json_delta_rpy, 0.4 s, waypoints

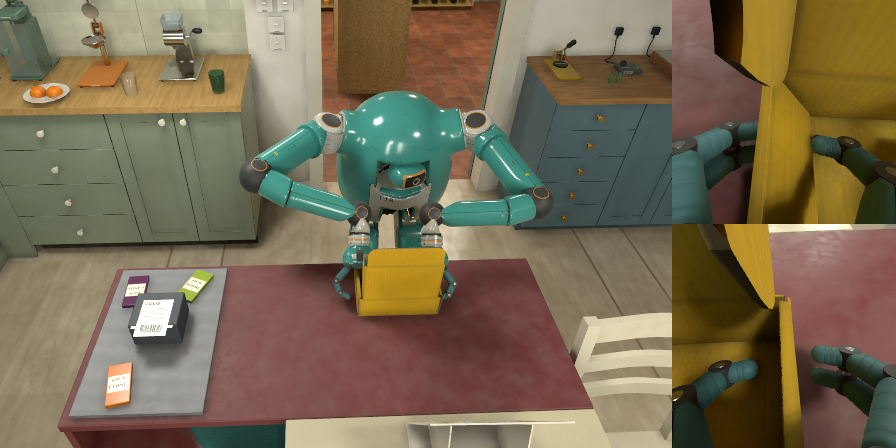R 547 -165 25, 72 -3 -69, -2 -100 3, 48, tips 0 -33 129, 12 32 130, -12 32 130. L 553 32 20, 69 -5 -72, -3 -100 4, 41, tips 0 34 130, 12 -24 131, -12 -24 130. Base. Camera 1515 -277 1113, -76 4 -64, 5 100 0

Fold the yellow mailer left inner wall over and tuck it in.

{"right": {"position": {"x": 0.4, "y": -0.2, "z": -1.1}, "rotation": {"roll": 0.0, "pitch": 0.1, "yaw": 0.0}, "thumb": {"thumb_x": 0.0, "thumb_y": 0.0, "thumb_z": -0.1}, "index": {"index_x": 0.0, "index_y": 0.6, "index_z": 0.1}, "middle": {"middle_x": 0.0, "middle_y": 0.6, "middle_z": 0.1}}, "left": {"position": {"x": 0.7, "y": 5.9, "z": -4.1}, "rotation": {"roll": 0.0, "pitch": -0.2, "yaw": -0.1}, "grip": 0.05, "thumb": {"thumb_x": 0.0, "thumb_y": -20.5, "thumb_z": -7.8}, "index": {"index_x": 0.0, "index_y": 14.7, "index_z": -7.3}, "middle": {"middle_x": 0.0, "middle_y": 14.5, "middle_z": -6.9}}}
